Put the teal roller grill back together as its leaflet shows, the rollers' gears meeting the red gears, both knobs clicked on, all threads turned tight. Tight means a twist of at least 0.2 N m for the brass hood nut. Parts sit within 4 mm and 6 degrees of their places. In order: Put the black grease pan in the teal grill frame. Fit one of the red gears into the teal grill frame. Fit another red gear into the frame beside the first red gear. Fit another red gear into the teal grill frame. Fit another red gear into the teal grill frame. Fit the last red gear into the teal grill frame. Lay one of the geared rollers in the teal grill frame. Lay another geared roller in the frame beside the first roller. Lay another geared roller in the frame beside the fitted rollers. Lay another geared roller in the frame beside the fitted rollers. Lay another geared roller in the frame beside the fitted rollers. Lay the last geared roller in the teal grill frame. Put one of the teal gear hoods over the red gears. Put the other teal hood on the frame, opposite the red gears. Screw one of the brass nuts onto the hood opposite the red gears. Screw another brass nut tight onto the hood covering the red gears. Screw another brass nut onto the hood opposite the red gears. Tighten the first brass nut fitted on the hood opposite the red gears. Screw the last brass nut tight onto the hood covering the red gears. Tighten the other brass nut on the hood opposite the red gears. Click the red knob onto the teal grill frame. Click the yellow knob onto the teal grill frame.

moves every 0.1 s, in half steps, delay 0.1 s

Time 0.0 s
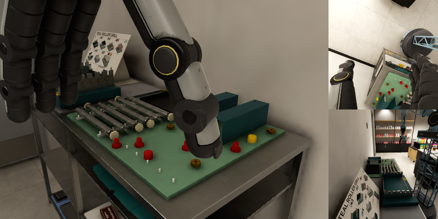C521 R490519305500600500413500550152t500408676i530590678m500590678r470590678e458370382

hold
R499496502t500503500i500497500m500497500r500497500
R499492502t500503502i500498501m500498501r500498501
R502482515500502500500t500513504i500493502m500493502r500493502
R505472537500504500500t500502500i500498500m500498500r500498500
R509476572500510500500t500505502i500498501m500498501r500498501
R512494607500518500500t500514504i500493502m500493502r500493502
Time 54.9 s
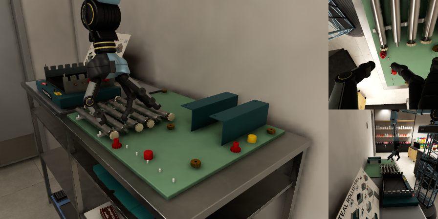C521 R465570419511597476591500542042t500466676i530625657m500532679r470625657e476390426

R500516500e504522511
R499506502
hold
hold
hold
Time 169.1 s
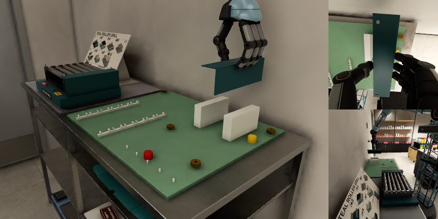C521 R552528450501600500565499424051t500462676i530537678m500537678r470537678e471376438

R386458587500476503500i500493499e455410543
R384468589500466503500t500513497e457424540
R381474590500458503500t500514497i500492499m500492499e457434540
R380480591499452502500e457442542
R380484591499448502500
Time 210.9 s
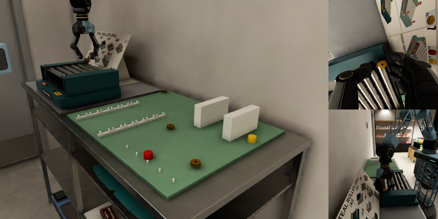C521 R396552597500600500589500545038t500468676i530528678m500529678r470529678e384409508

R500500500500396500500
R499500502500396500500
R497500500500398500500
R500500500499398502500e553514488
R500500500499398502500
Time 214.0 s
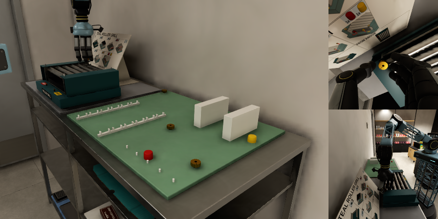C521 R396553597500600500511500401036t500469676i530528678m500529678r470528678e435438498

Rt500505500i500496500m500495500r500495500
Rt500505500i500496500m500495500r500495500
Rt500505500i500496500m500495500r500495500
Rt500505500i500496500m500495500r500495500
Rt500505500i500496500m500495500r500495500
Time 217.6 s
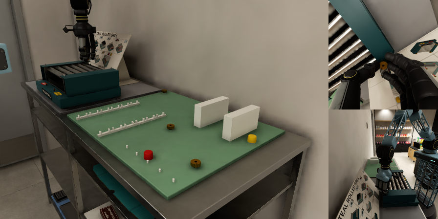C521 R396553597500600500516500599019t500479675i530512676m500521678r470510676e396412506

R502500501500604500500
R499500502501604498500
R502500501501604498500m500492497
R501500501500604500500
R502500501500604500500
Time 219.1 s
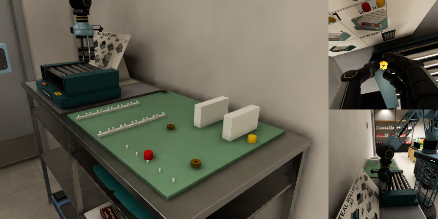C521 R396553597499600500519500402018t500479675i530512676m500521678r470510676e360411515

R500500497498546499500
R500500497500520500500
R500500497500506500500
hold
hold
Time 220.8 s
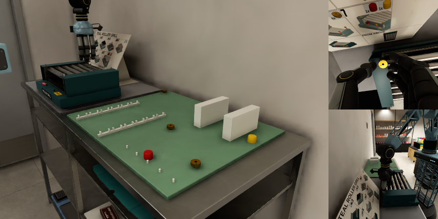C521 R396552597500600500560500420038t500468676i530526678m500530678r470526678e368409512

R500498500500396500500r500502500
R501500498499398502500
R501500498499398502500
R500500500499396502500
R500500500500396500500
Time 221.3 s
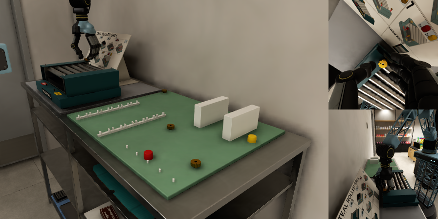C521 R396552597500600500600500500037t500468676i530528678m500529678r470529678e379408510

R502500501502396501500e554504487
R502500501500396503500
R501500498499396502500
R498500499500398500500
R497500500500398500500
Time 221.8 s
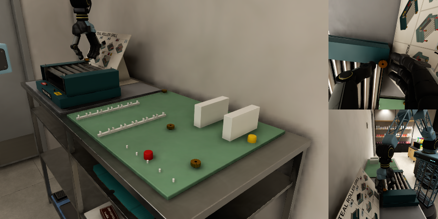C521 R396552597500600500559500581037t500468676i530528678m500529678r470529678e391410507

R500500500500398500500e552514490
R503500500500398500500
R501500498499398502500
R500500500499398502500
R500502500500398500500
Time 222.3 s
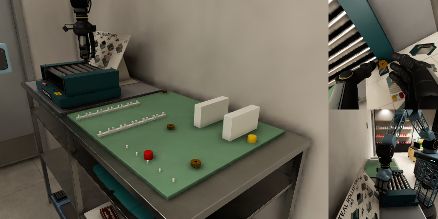C521 R396552597500600500472500596037t500468676i530528678m500529678r470529678e404414504

R500500500500400500500
R498500499500400500500
R500500500500400500500e549526490
R501500498500402500500
R501500498499402502500
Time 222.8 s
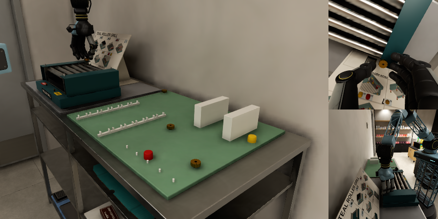C521 R396552597500600501407500537037t500468676i530528678m500529678r470529678e415419501

R500500500500402500500
R500502500500402500500
R500500500500404500500e541532493
R501500498498404499500
R500500500500406500500
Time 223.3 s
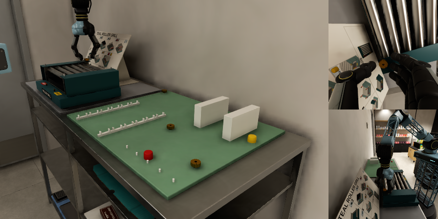C521 R396552597500600500412500452037t500468676i530528678m500529678r470529678e425426499

R498502499500406500500
R500502500500406500500e534536495
R501506498500406500500
R500506500500412500500
R501506498500422500500
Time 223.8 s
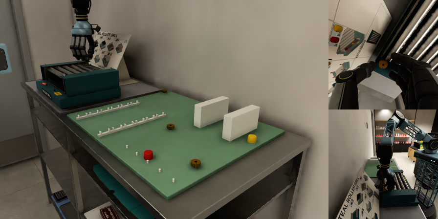C521 R396553597500600500477500403037t500468676i530528678m500529678r470529678e433435498

R498504499500448500500
R500504500500472500500
hold
hold
R501500498500500500500
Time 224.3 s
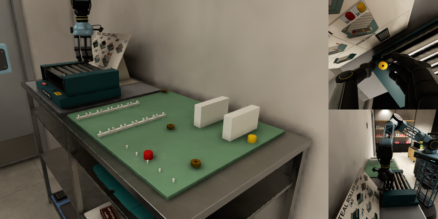C521 R396553597500600500511500401037t500468676i530528678m500529678r470529678e435437498

hold
R500500500
Rt500501500i500498500m500498500r500499500
Rt500505500i500495500m500494500r500495500
hold
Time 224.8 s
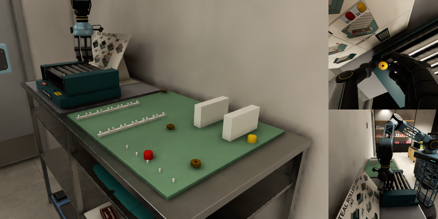C521 R396553597500600500511500401032t500470676i530526678m500526678r470526678e435437498

Rt500505500i500495500m500494500r500495500
Rt500505500i500495500m500494500r500495500
Rt500505500i500495500m500494500r500495500
Rt500505500i500495500m500498500r500495500
Rt500499500i500495500m500500499r500495500
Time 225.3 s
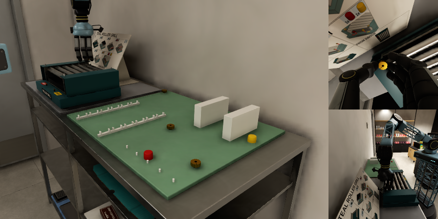C521 R396553597500600500511500401022t500476676i530519678m500521679r470520678e435437498

Rt500499500i500495500r500495500
Ri500495500r500495500
Rt500501500i500499500r500499500
Rt500504498i500499499m500497499
Rt500508498i500498499m500495499r500499499
Rt500510496i500497498m500494498r500497498
Rt500509498
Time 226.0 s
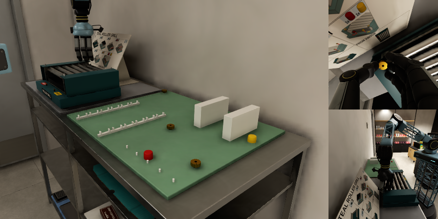C521 R396553597500600500511500401020t500477675i530513677m500521678r470514677e435437498

R501500498500506500500i500498499m500494498
R500500497500516500500m500493498e499500502
R500500497500540500500r500499500
R500500497500564500500i500499500
R498498499500584500500r500499500
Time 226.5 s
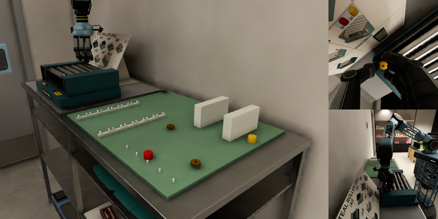C521 R396553597500600500485500401019t500478675i530511676m500521678r470512676e433435498

R498500499500592500500t500508497m500493498r500499500e474474509
R498500499500596500500i500499500
R498500499500596500500
R498500499500596500500
R498500499500596500500
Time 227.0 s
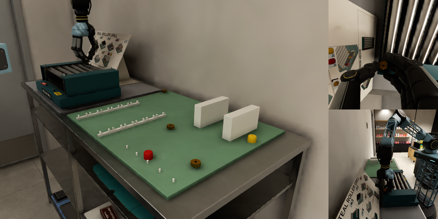C521 R396553597500600500416500446019t500479675i530510676m500521678r470511676e425427500

R498500499500598500500m500492498e466474508
R497500500500598500500t500507498
R497500500500598500500
R499500502500600500500
R499500502500600500500
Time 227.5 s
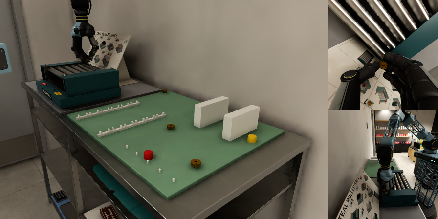C521 R396553597500600500405500530018t500479675i530510676m500521678r470511676e415420502

R499500502502600501500
R499500502502600501500r500499500
R499500502500602500500e460482510
R500500503500602500500
R500500503500602500500
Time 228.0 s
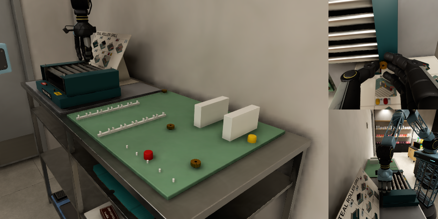C521 R396553597500600500465500594018t500478675i530510676m500520678r470511676e404415505

R499500502501604498500t500508497
R500502503501604498500
R500500503500604500500i500499500
R500502503500604500500
R500502503500606500500e457492510
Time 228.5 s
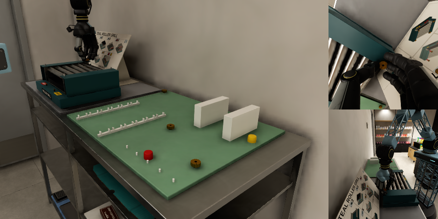C521 R396554597500600500554501584018t500478675i530509676m500520678r470511676e391411508

R502500501501606498500
R502500501501606498500
R502500501501604498500
R502502501500606500500
R503502500500606500500
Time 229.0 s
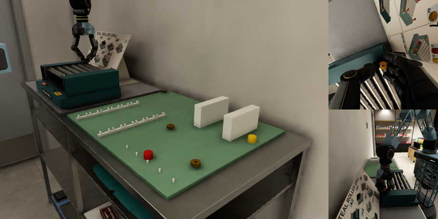C521 R396553597500600500600500505018t500479675i530509676m500520678r470511676e379409510

R503502500499606499500
R501502498500606497500e455502511
R501502498501606498500
R501502498500606500500t500507498m500491497
R501502499500604500500
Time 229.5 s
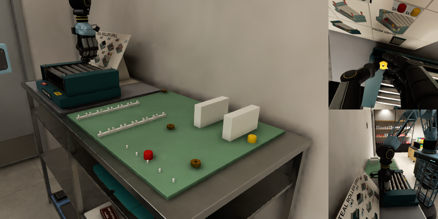C521 R396553597500600500562501422018t500479675i530509676m500520678r470511676e368409513

R501502498498604499500
R500502497498598499500
R498502499498588499500
R500502497500560500500
R500502497500532500500
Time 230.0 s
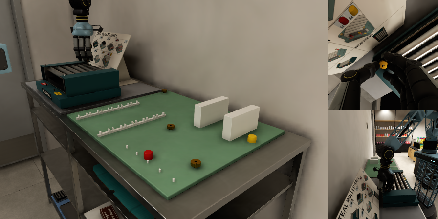C521 R396554597500600500488500401018t500479675i530509676m500520678r470511676e357411516

R501502498500512500500
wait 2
R500500497t500506498m500494498
Rt500502499m500498499
Rt500499500m500501500
Ri500501500r500501500
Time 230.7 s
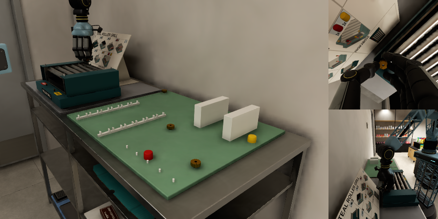C521 R396554597500600500483500401021t500476676i530510676m500522678r470512676e356411516

Rt500499500i500502500m500501500r500502500
R500500500m500501500
Rt500497500i500504500m500503500r500504500
Rt500493500i500510501m500507500r500510501
R500496500t500489500i500516502m500508500r500515502
R500486500t500492500i500515502m500506500
R500476500t500497500m500502500r500509501
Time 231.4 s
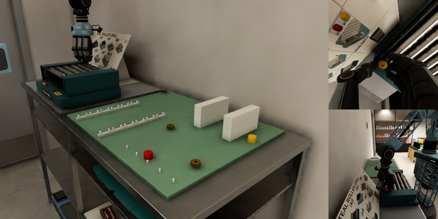C521 R396553597500600500483500401037t500468676i530524678m500529678r470525678e356411515

R501468498t500501500
R501468498
R501480498i500501500
hold
hold
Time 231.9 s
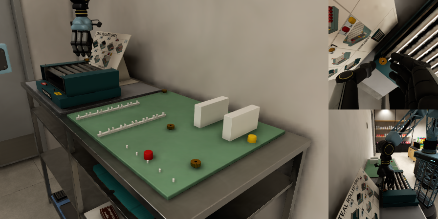C521 R396547597500600500483500401037t500469676i530529678m500529678r470529678e355408513

Ri500501500r500501500
Rt500491503i500514503m500509502r500513503
Rt500471506i500545503m500528505r500545503
Rt500452504i500569495m500545503r500568495
Rt500447498i500571483m500547499r500571483
Rt500464495i500548481m500536494r500548481
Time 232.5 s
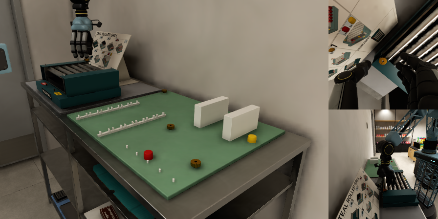C521 R396547597500600500483500401102t500437682i530582680m500563683r470581680e355408513

R500500500500502500500t500481495i500522488m500520495r500524486
Rt500490496i500515489r500514490
Rt500494497i500511491r500510493
Rt500498499m500498500r500508494
R500496500t500504499m500494500
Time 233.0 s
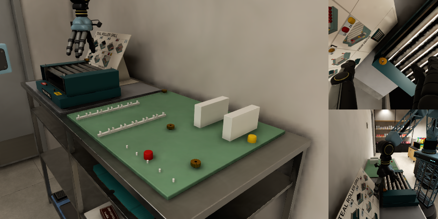C521 R396547597500600500482500402152t500408676i530622659m500590678r470622659e355408513

R504488498500498500500t500508500m500491500r500501499
R514472493500490500500t500510500m500490500
R529458488500480500500t500510499m500490499
R550462480500462500500t500509499m500490499
R569478473500446500500t500507499m500490499
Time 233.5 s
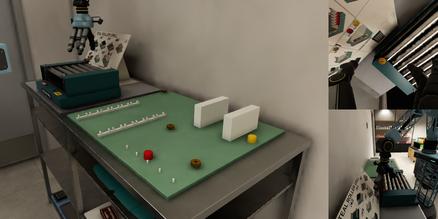C521 R400541595500600500492500400131t500420676i530625657m500575678r470623659e359404509

R576496471499434502500t500506500m500490500
R575504470499430502500t500507500m500489501
R570506471500428500500t500508500m500489501e570494481
R563504473500428500500t500508500m500488500e568494480
R562504475500428500500t500508500m500489500
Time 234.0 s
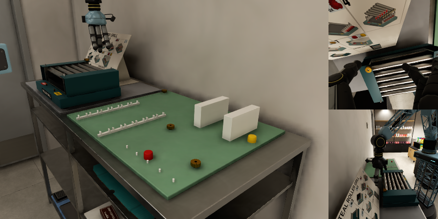C521 R418540588500600500551500414106t500430676i530625657m500559678r470623659e376402505

R558504477500428500500t500508500m500489500
R557504478500428500500t500509500m500489500
R555502477500428500500t500509500m500488500
R555502477500428500500t500510500m500489500
R554502478500428500500t500510500m500495500
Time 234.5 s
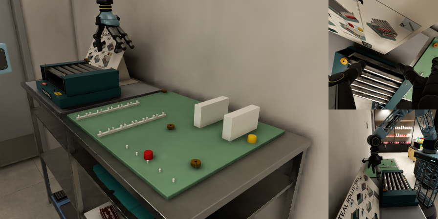C521 R433541582500600499593500463078t500441676i530625657m500543678r470623659e390402500

R553502480500428500500t500509500m500496500
R551502478500428500500t500509500
R552502477500428500500t500510500
R552502477502428501500t500501500m500498500
R553502480499428502500t500503499i500498502m500493498r500501499
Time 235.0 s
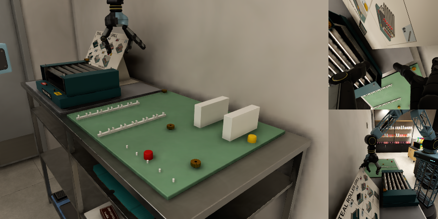C521 R446542576501600500596499527060t500454676i530625657m500538678r470623659e404404493

R553504480500428500500t500502500i500500501m500499500r500502498
R553504480500428500500t500505500m500501500e558512468
R554502475500428500500t500505500
R557502475500428500500t500501500m500501500
R557506478500428500500t500504499i500499501m500494499r500501499
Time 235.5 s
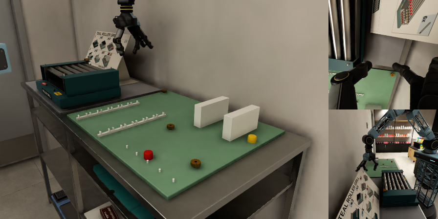C521 R460542571500600500560500580054t500458676i530624658m500536678r470622660e418407486

R557506478500428500500t500502500i500501499m500501500r500504496
R562506475500428500500t500502500r500504496
R565510472500428500500
R569514473500428500500i500502498
R575520470500430500500
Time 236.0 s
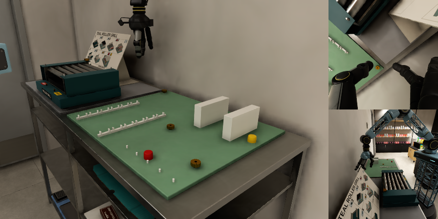C521 R476544565500600500499500600053t500460676i530623659m500536678r470622660e432413478

R580530467500434500500
R583552466500446500500i500503497
R580572469500460500500e564568482
R562594475500478500500e556572494
R543602482e543568506
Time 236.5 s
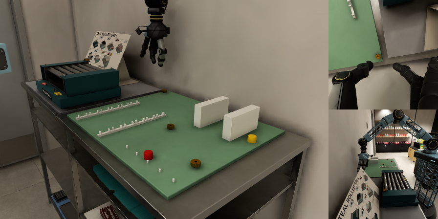C521 R496557557499600500452500588053t500460676i530623659m500537678r470622660e448428472

R521590492e526554515
R507568498e515538513
R501538498
R500518497
hold
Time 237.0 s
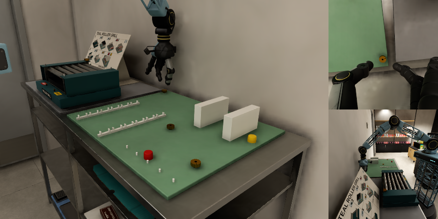C521 R501575555500600500451500587053t500460676i530622659m500537678r470622660e452437475

hold
hold
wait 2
R500502500t500503500i500502498m500497500r500503497
R500508500500498500500t500507500m500493500
R500522500t500510500m500490500
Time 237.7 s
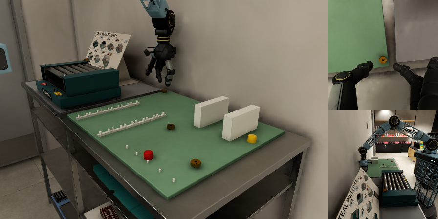C521 R501576555500600500451500587048t500463676i530622660m500534678r470621660e452438475

R502538501t500512500m500489500
R502548501t500512500m500489500
R502548501t500512500m500488500
R499534502498498499500t500501500m500498500
R500518500t500505499i500501499m500493498r500502498
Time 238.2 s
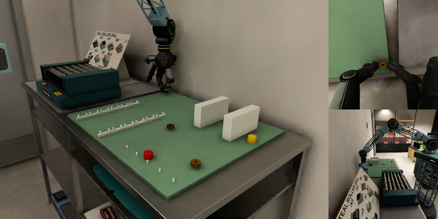C521 R501586555500600500450500587021t500476676i530621660m500521678r470621661e454444478

Rt500508497i500498502m500488495r500498501
Rt500511497i500494505m500486495r500494504
Ri500492506r500493505
Ri500491506r500495503
Ri500493505r500499501
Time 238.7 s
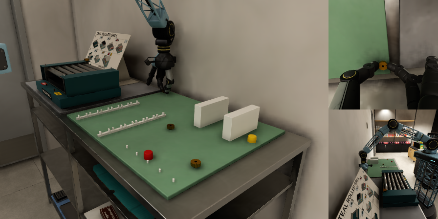C521 R501586555500600499450501587019t500477676i530612667m500519677r470607671e454445478

Ri500492505r500501499
Ri500492505
R499502502
R499496502i500495503r500497502
R499472502502494501500i500496502r500494503
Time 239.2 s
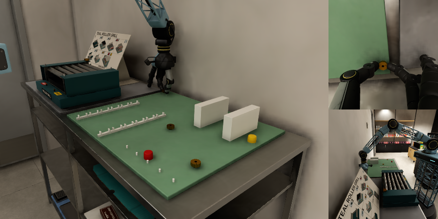C521 R501586555500600499450501587019t500477676i530603673m500519677r470608670e454444478

R500444500502484501500
R497408497500464500500
R487390497500446500500i500498501r500496502
R477384496500430500500i500498501r500495502
R467390492499422502500e491442444
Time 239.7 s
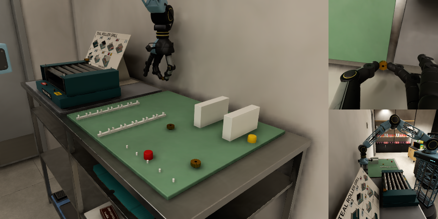C521 R498564555501600500422501563019t500477676i530599675m500520678r470599674e451431470

R451406492499418502500i500498501r500496502
R437424490499416502500
R421444487499416502500
R413460484499416502500
R411474483499416502500
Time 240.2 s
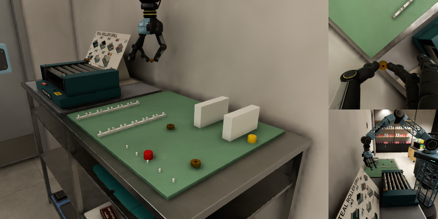C521 R481546552501600500400501493019t500477676i530597676m500520678r470596676e447418457

R407482485499416502500e496476462
R403490483499418502500
R398492482499418502500
R394490481500418503500
R391488481500420503500
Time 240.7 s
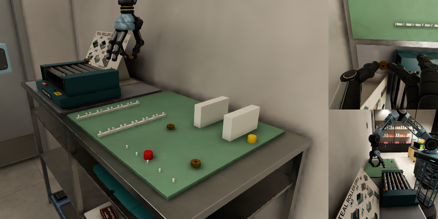C521 R456543547501600501432501427019t500477676i530597676m500520678r470595676e445411449

R398498480499426502500
R411510483499438501500
R439528491499456502500e514516502
R467536495499474502500e519526509
R489530498499488502500e515522508
